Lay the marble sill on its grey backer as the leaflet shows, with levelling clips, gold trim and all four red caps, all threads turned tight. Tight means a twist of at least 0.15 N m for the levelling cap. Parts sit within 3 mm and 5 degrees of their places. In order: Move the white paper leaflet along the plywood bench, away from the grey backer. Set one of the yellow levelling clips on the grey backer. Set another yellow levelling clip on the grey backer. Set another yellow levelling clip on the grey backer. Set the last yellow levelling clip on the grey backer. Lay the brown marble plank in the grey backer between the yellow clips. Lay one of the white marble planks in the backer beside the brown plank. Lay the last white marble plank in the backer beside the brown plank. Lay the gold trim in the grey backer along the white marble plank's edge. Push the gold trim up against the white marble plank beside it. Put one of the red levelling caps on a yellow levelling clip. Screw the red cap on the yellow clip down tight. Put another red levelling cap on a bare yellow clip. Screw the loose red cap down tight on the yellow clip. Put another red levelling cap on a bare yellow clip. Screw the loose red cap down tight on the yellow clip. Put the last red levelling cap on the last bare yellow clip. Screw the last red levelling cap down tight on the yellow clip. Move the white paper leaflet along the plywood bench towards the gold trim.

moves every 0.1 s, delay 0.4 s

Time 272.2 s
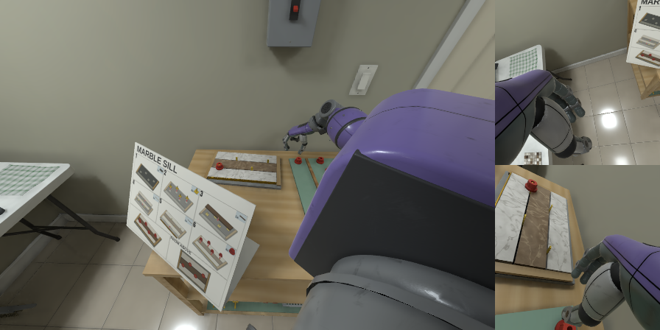C543 R551611400501600500415500552043t515518624i524576625m506576625r490540566e578562317 L362510247515591460532458415030t515476625i523431625m506431625r490460566e411495210 E451541

hold
hold
hold
hold
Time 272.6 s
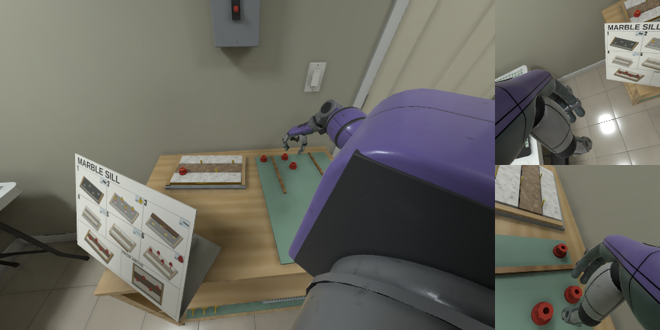C543 R550611400500600500415500552043t515518624i524576625m506576625r490540566e576562317 L362510247514591460532458415030t515476625i523431625m506431625r490460566e410495210 E451541

hold
hold
hold
hold
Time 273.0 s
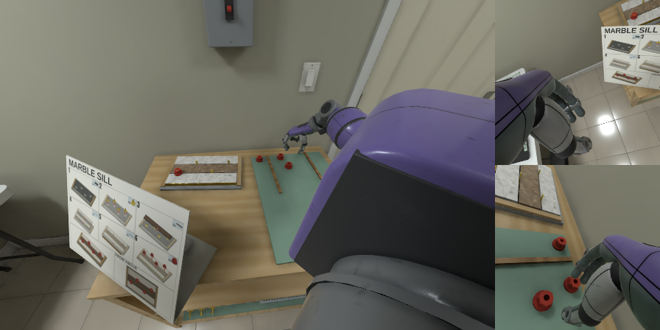C543 R551611400501600500415500552043t515518624i524576625m506576625r490540566e578562317 L362510247515591461532458415030t515476625i523431625m506431625r490460566e411495210 E451541

hold
hold
hold
hold
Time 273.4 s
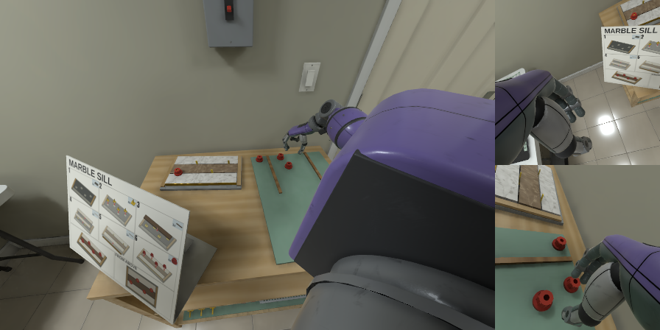C543 R551611400501600500415500552043t515518624i524576625m506576625r490540566e577562317 L362510247515591461532458415030t515476625i523431625m506431625r490460566e410495210 E451541

hold
Re501502500 Le503498502
hold
hold
Re501502500 Le504498504
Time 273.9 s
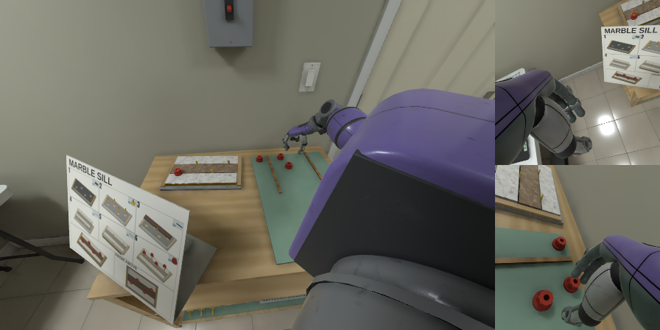C543 R551611400501600500415500552043t515518624i524576625m506576625r490540566e577562317 L362510247515591461532458415030t515476625i523431625m506431625r490460566e410495210 E451541

hold
Le506498507
Le508495508
hold
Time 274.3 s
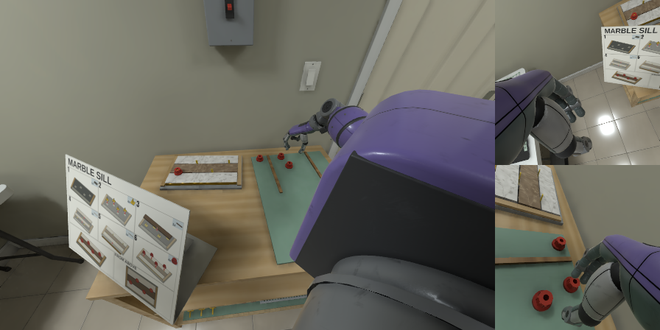C543 R551610399501600500415500552043t515518624i524576625m506576625r490540566e578561316 L362509246515591461532458415030t515476625i523431625m506431625r490460566e412493211 E451541

hold
hold
L500501499
hold
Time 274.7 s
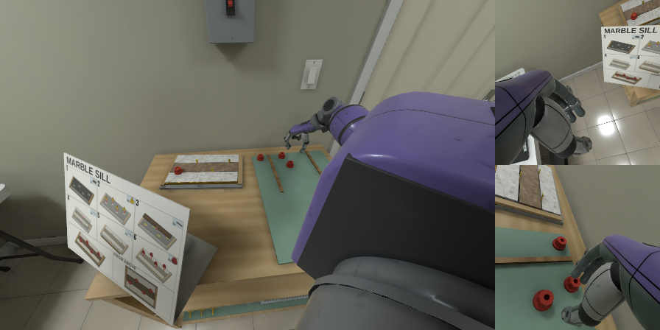C543 R552608399501600500415500552043t515518624i524576625m506576625r490540566e579561316 L363507246515591461532458415030t515476625i523431625m506431625r490460566e415490213 E451541

Le498503499
hold
hold
hold
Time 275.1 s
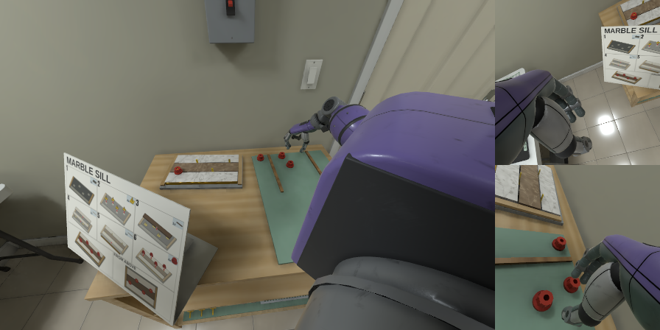C543 R552608399501600500415500552043t515518624i524576625m506576625r490540566e579561316 L363507246515591460532458415030t515476625i523431625m506431625r490460566e415490213 E451541

R499509493
R498517488500501501500
R499514491
hold
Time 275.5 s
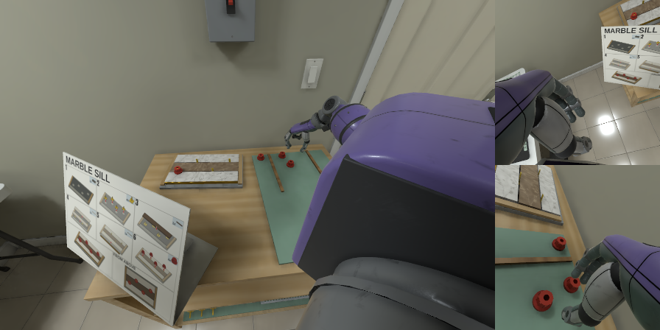C543 R552608398501600500415500552043t515518624i524576625m506576625r490540566e580561316 L363506245515591461532458415030t515476625i523431625m506431625r490460566e415490212 E451541

hold
hold
R496510498
R493519496
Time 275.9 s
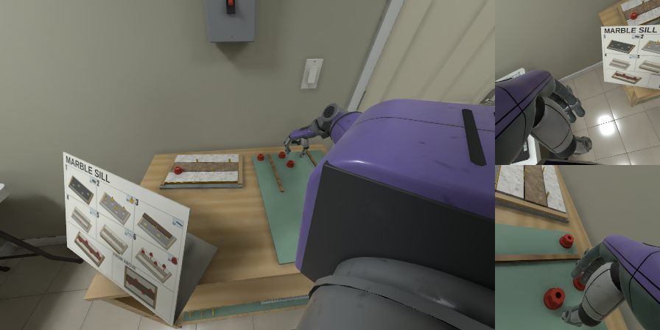C543 R552612395500600500415500553043t515518624i524576625m506576625r490540566e581564312 L363507245515591461532458415030t515476625i523431625m506431625r490460566e415490213 E451541

R494522497
R497519499
R499518499
R500515499
R500509500
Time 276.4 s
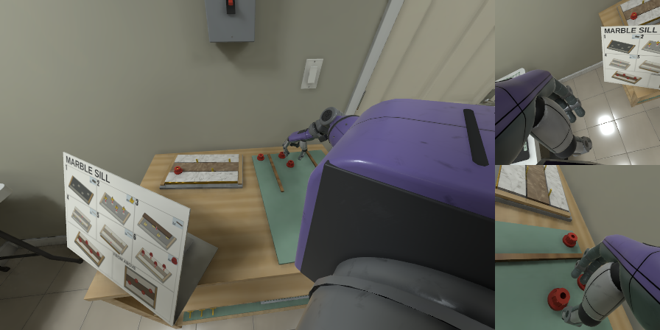C543 R550617394500600500415500553043t515518624i524576625m506576625r490540566e581567312 L363507245515591461532458415030t515476625i523431625m506431625r490460566e415490213 E451541

R500503500500500499500
hold
hold
Rt500505500i500496500m500496500
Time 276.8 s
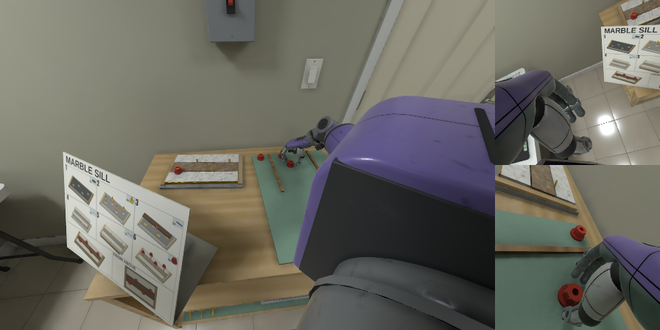C543 R549623394500600500415500553043t515518624i524576625m506576625r490540566e578570311 L363507245515591461532458415030t515476625i523431625m506431625r490460566e415490213 E451541

hold
Rt500505500m500496500
Rt500505500i500496500m500496500
Rt500504500m500496500
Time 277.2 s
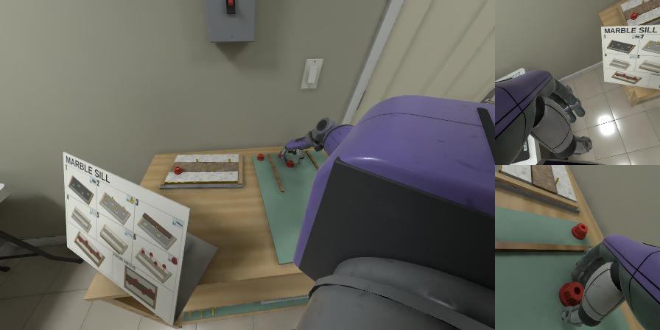C543 R549625394501600500415500553043t515518624i524576625m506576625r490540566e578570311 L363507245515591461532458415030t515476625i523431625m506431625r490460566e415490213 E451541

Rt500504500i500496500m500496500
Rt500505500i500496501m500496501
Rt500505500m500496501
Rt500505500i500495500m500495500
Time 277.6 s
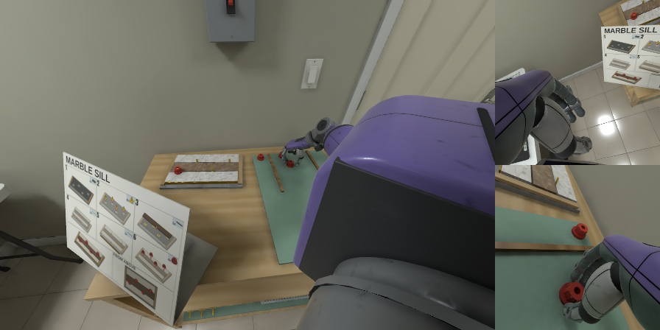C543 R549625394501600500415500553032t515524625i524571625m506571625r490540566e578570311 L363507245515591461532458415030t515476625i523431625m506431625r490460566e415490213 E451541

Rt500505500i500493500m500494500
Rt500499500i500493500m500499500
Rt501508498i499497499m500497499
Rt502521493i498493497m500492496r500501498
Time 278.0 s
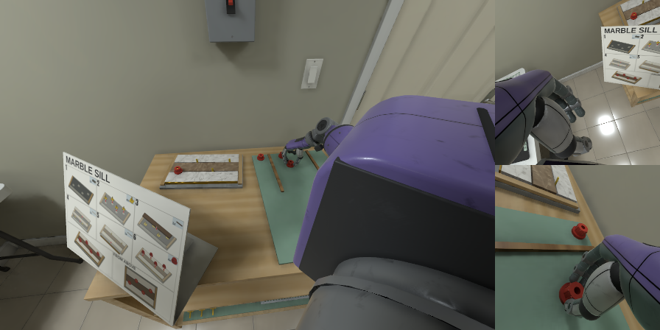C543 R549625394501600500415500553022t515529625i524567626m506566626r490540566e578570311 L363507245515591461532458415030t515476625i523431625m506431625r490460566e415490213 E451541

Rt503531488i498489495m500487494r500500497
R500498500t502523491i499489496m500489495r500500497
R501494501t502523492i498487496m499488495r500500497
R501488501t502524491m499487494r500500497
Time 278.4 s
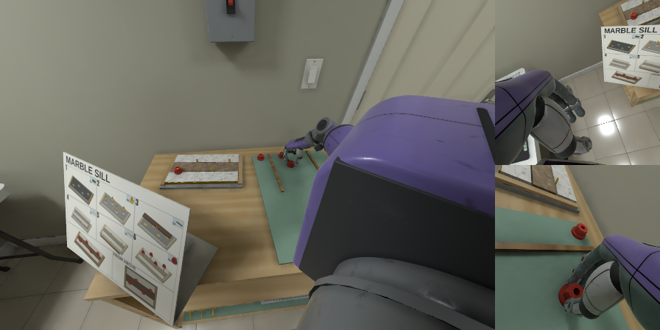C543 R549625394501600500415500553019t515529625i524562626m506563626r490540566e578570311 L363507245515591461532458415030t515476625i523431625m506431625r490460566e415490213 E451541

R500483500r500500497
R500479500t502525490i498487495r500500497
R500476500t502526490i498486495r500501497
R500480500m500487494
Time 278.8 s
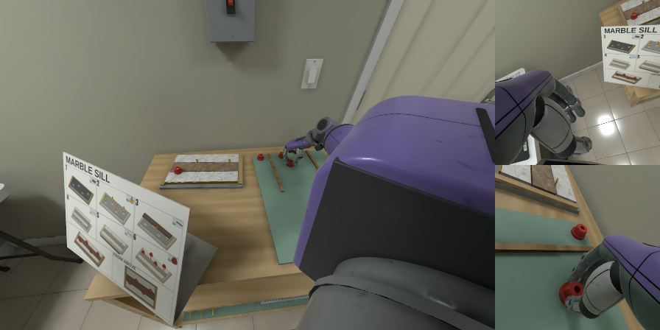C543 R550624394501600500415500553015t516533624i524563625m506563626r490540563e579569311 L363507245515591461532458415030t515476625i523431625m506431625r490460566e415490213 E451541

R500490500t503527489m500486494r500501498
R500498500i497486495r500501498
Rt503528489
Rt503529488r500501499
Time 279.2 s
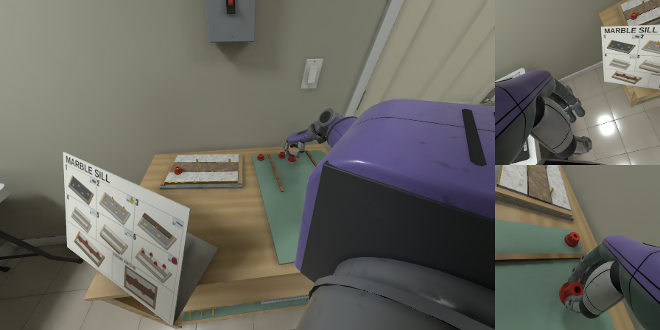C543 R550617394501600500415500553015t515533624i524563625m506562625r490540559e581566311 L363507245515591461532458415030t515476625i523431625m506431625r490460566e415490213 E451541

R492499499500498501500i497485494m499485493r500501500
R477498496500495501500t503530487
R461497493500491500500i497484494
R449496492500487500500t504531486m500484492
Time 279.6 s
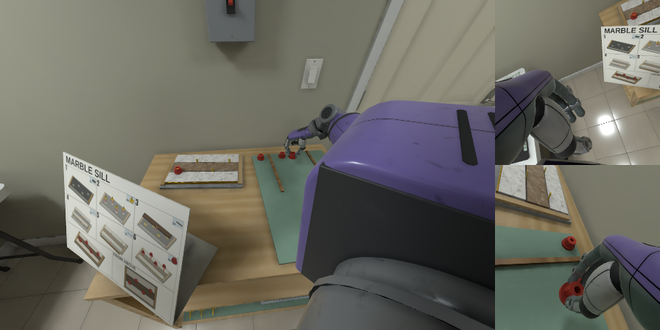C543 R550613394501600500415500553015t515533624i524563625m506562626r490542556e582565311 L363507245515591461532458415030t515476625i523431625m506431625r490460566e415490213 E451541

R445495492500486500500
R443495491500486500500
R442495490500485501500
R443494491500486501500
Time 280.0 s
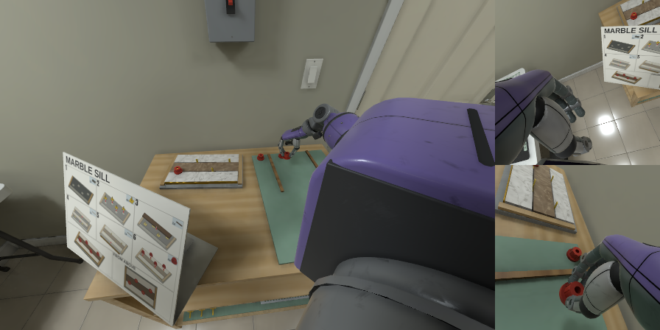C543 R540612392500600500411500546014t515533624i524562625m505562625r490543556e580566312 L363507245515591461532458415030t515476625i523431625m506431625r490460566e415490213 E451541

R442494491500486501500
R442495491500486501500
R442495490500485500500
R443495490500486500500
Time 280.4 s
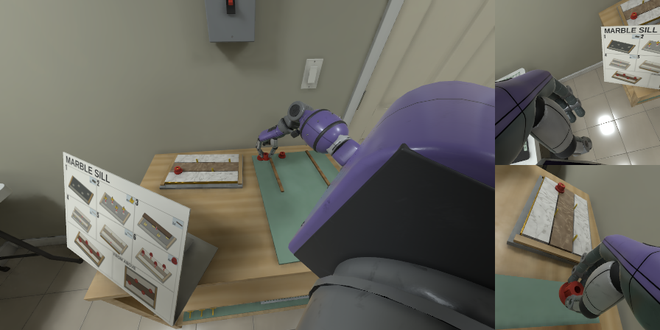C543 R517610388500600500404500527014t515533624i524563625m506562625r490543556e570567318 L363507245515591461532458415030t515476625i523431625m506431625r490460566e415490213 E451541

R444495491500486501500
R443495491500486501500
R450495492500488500500
R458496493500489500500
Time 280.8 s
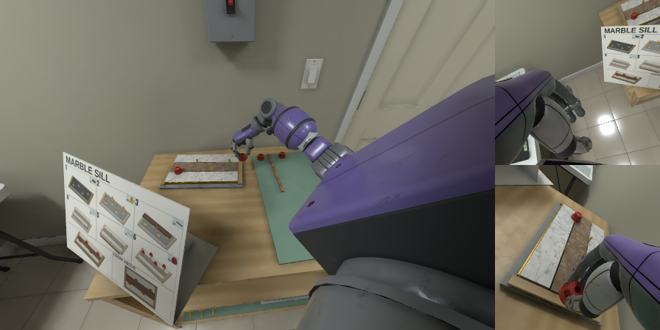C543 R491608383500600500400500505014t515533624i524563625m506562625r490543556e554568324 L363507245515591461532458415030t515476625i523431625m506431625r490460566e415490213 E451541

R473497496500493500500
R488498498
hold
hold
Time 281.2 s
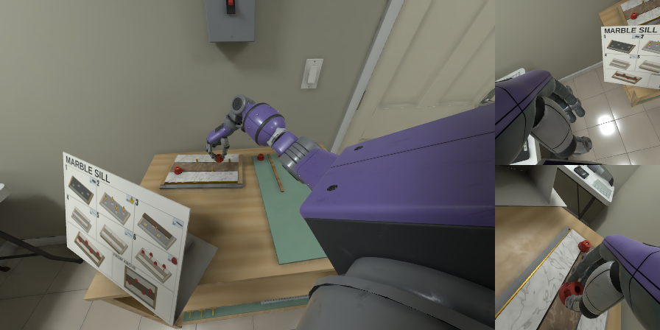C543 R468605379500600500401500485014t515533624i524563625m506562625r490543556e533566327 L363507245515591461532458415030t515476625i523431625m506431625r490460566e415490213 E451541

hold
R501511500501500501500
R502520501
R502523501500499500500
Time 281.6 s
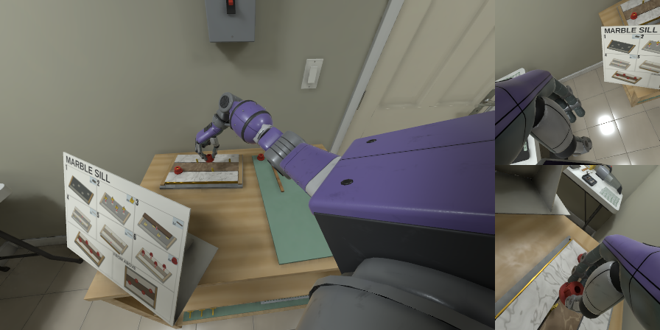C543 R461605378500600500402500479014t515533624i524563625m506562625r490543556e526563327 L363507245515591461532458415030t515476625i523431625m506431625r490460566e415490213 E451541

R501520501
R500516500
R501511500
R501509500
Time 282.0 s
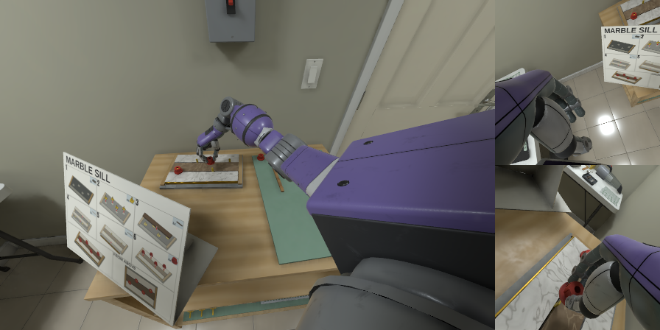C543 R461609378499600500402499479014t515533624i524563625m506562625r490543556e526565327 L363507245515591461532458415030t515476625i523431625m506431625r490460566e415490213 E451541

R500508500
hold
hold
hold
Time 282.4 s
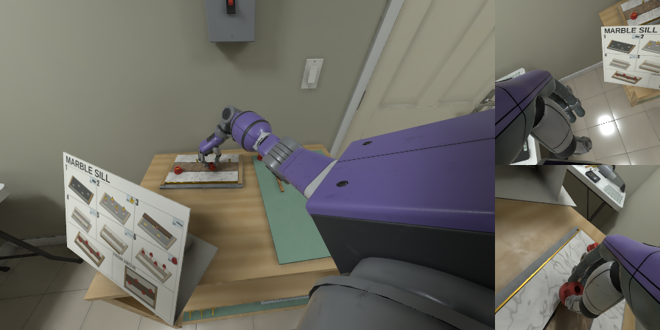C543 R462616378499600500402500478014t515533624i524563625m506562625r490543556e525566326 L363507245515591461532458415030t515476625i523431625m506431625r490460566e415490213 E451541

R500503500500512499500t503529488m499486494
R500503500500525499500t502525490i497487495m499488495
R500503500500538499500t502522492i497488496m499490496
R500503500500548499500t501519494i498490497
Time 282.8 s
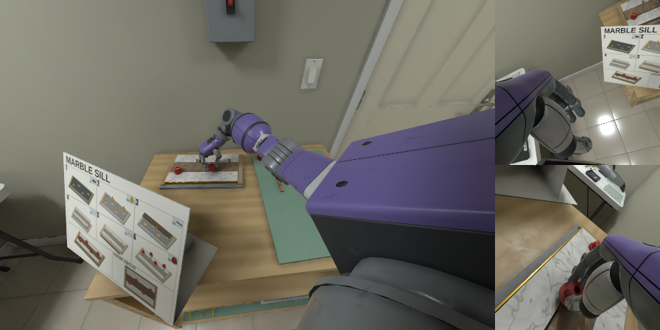C543 R462617378499600500402499478014t516533624i524562625m506562625r490543556e524567326 L363507245515591461532458415030t515476625i523431625m506431625r490460566e415490213 E451541

R500503500500552500500t501518494m500492497e518524482
R500503500500554500500t501517494i499491497
R500503500500555500500m501493497
R500503501501556500500t502517495i498492498
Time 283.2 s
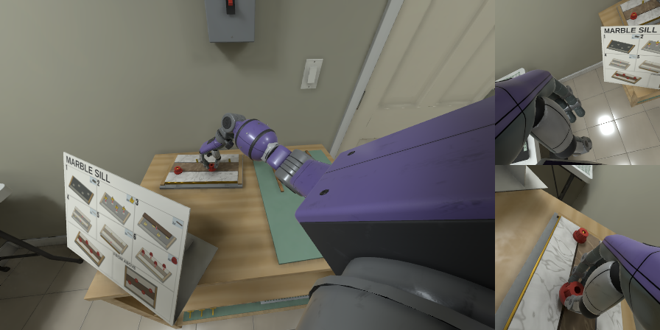C543 R462618378501600500402501519015t516532624i524563625m505562625r490543556e533574323 L363507245515591461532458415030t515476625i523431625m506431625r490460566e414490213 E451541

R500503501501559500500t502516495i498493498
R500503501500560500500m500494498
R500503501500558500500
R500503501501559499500
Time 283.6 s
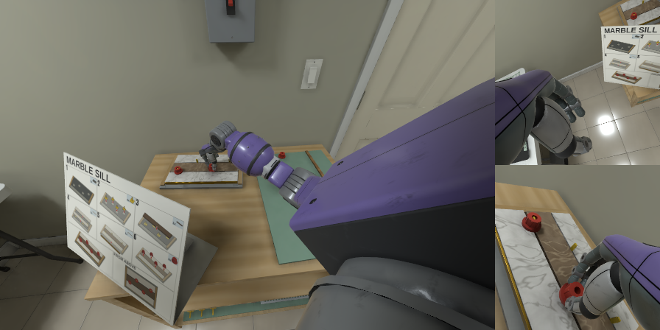C543 R461618378500600500445501583015t515531624i524562625m506562625r490543556e536583316 L363507246515591461532458415030t515476625i523431625m506431625r490460566e414491212 E451541

R500503500501555499500i499494498
R501503500500547499500m500495498
R501503501500542499500
R501502500500529499500
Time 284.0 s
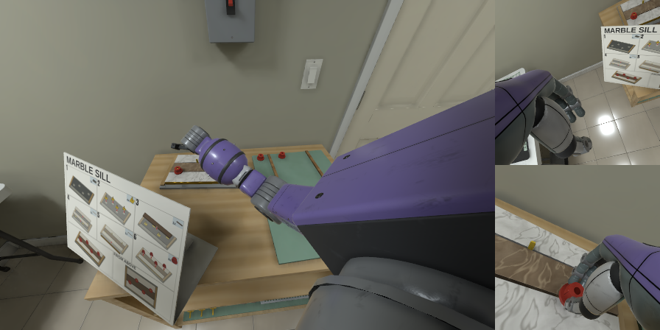C543 R461618378499600499517501599016t515531625i524562625m506562625r490543556e518585310 L363507246515591461532458415030t515476625i523431625m506431625r490460566e414491212 E451541

hold
R501502500500503500500
hold
Rt503515496
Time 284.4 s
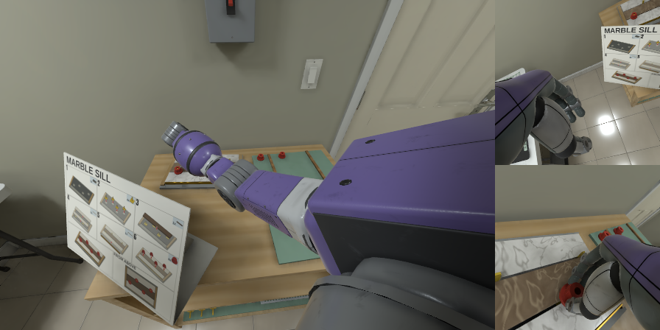C543 R461618378500600500581500559016t514531624i524561625m506562625r490543556e497572310 L363507246515591461532458415030t515476625i523431625m506431625r490460566e414491212 E451541

R501501500500499500500t501507498i499497499m500497499
R501500500500497500500t500499500i500501500m500501500 L500500501
R500500501500486500500
R500500501500473500500t500498500i500502500m500502500
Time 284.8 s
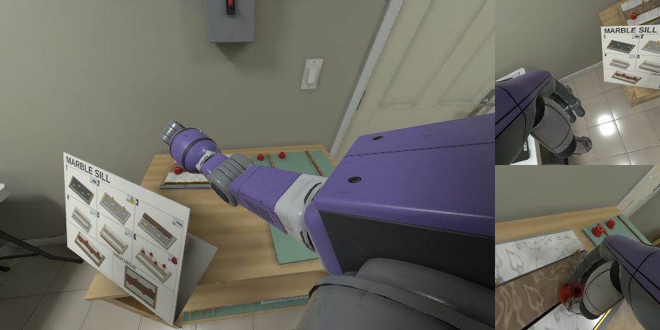C543 R461618378500600500584500554016t514531624i524562625m506562625r490543556e493568311 L363507246515591461532458415030t515476625i523431625m506431625r490460566e414491212 E451541

R500500500500460500500t500498500i500502500m500503500e543537498
R500500500500451500500t500497500i500504500m500504500 Le502499502
R501500499500445500500t500492500i500507500m500507500r500498504
R500499500500443500500m500508500r500497506
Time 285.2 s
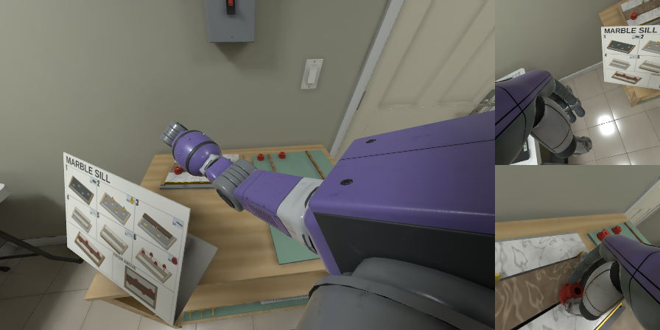C543 R461618378500600500575500566019t514529625i524563625m506563625r490543556e496572310 L363507246515591461532458415030t515476625i523431625m506431625r490460566e414491212 E451541

R500500500499443500500t501496500m500504500r500497507
R500500500499445501500r500499506
R500500500499445501500i499501500
R500499501499445501500t500501500
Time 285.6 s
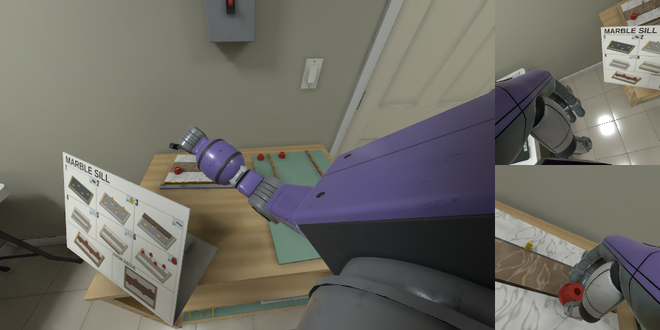C543 R461618378501600500511500599031t514523625i524569625m506569625r490542558e516585310 L363507246515591461532458415030t515476625i523431625m506431625r490460566e415490213 E451541

R501499501499446501500
R501499501500447502500r500500501
R500499501499448501500
R500499502499452501500
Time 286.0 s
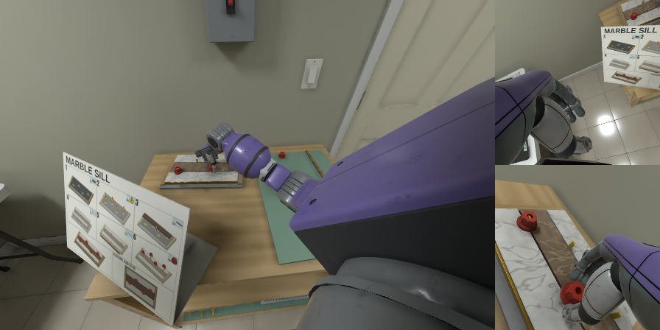C543 R461618377502600500442501582035t515521625i524571625m506572625r490540565e534584314 L363507246515591461532458415030t515476625i523431625m506431625r490460566e415490213 E451541

R499498501499458501500
R499499500500477501500
hold
hold
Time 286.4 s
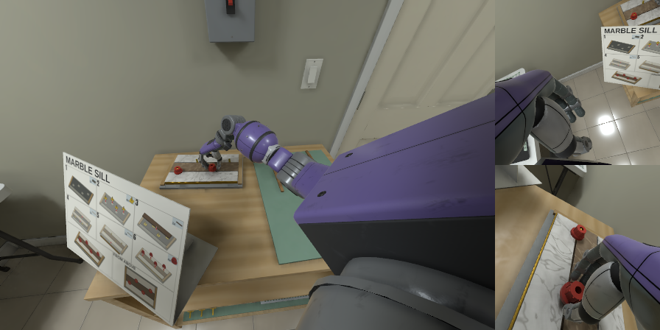C543 R462618378501600500400501508035t515522625i523572625m506572625r490540566e534575322 L363507246515591461532458415030t515476625i523431625m506431625r490460566e415490213 E451541

hold
R501500500t500505500i500497500m500497500
R502500501500502499500t500510500i500492500m500491500
R502500501500504499500t500511500i500489500m500489500
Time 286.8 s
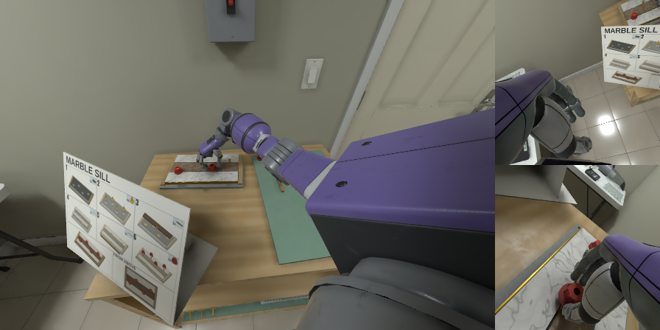C543 R461618378500600500402500479035t515522625i523572625m506572625r490540566e524567325 L363507246515591461532458415030t515476625i523431625m506431625r490460566e415490213 E451541

R501501500500507500500t500504499i500499500m500499500
R500501500500512500500t501508497i500498499m500498498r500501498
R500501500500519500500t502513495i499496498m500496497r500500497
R500501500501532500500m500494498r500500497
